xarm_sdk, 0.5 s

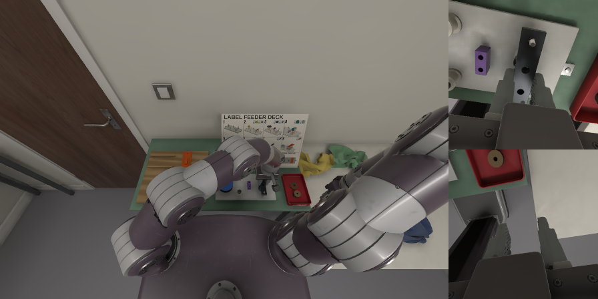R 225 -405 1044, 1 0 -100, 1 -100 0, 39. L 354 -190 920, 0 0 -100, 0 -100 0, 25. Base. Head 0 55. Camera 14 -3 1681, 57 0 -82, 0 -100 0
right.set_servo_cartesian([224.7, -405.0, 1044.5, 179.8, -0.3, 0.4])
right.set_gripper_position(349)
left.set_servo_cartesian([353.9, -189.5, 920.0, 179.9, -0.1, 0.0])
left.set_gripper_position(226)
base.move(0.0, 0.0, 0.0)
head.move(0.0, 55.0)

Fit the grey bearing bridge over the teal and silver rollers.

right.set_servo_cartesian([224.8, -404.9, 1044.5, 179.8, -0.3, 0.4])
left.set_servo_cartesian([353.3, -189.2, 908.4, 179.9, -0.1, 0.0])
left.set_gripper_position(4)
base.move(0.1, 0.0, 0.0)
head.move(0.1, 55.0)
